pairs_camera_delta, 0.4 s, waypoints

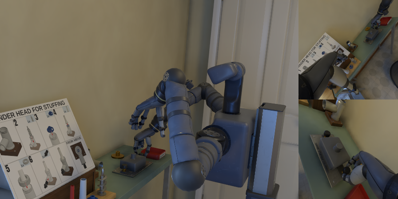R -39 271 1885, -7 98 19, -99 -4 -15, 14, tips 17 26 124, 16 67 125, 7 45 63, -10 42 56, -22 42 51. L 4 106 1321, -7 98 19, 71 18 -68, 96, tips 15 12 123, 21 -106 124, 4 -106 125, -13 -107 122, -28 -104 102. Base. Camera 669, 7 -98 -19

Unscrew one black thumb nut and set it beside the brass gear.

R: position x=-1 y=+0 z=-1 rotation rx=-3.3 ry=+43.8 rz=+8.4 grip=+1 thumb thumb_x=+0 thumb_y=+0 thumb_z=+0 index index_x=+0 index_y=+0 index_z=+0 middle middle_x=+0 middle_y=+0 middle_z=+0 ring ring_x=+0 ring_y=+1 ring_z=+0 little little_x=+0 little_y=+0 little_z=+0 | L: position x=+0 y=+0 z=+0 rotation rx=+0.0 ry=+0.0 rz=+0.0 | base forward=+0 left=+0 turn_left=+0.0
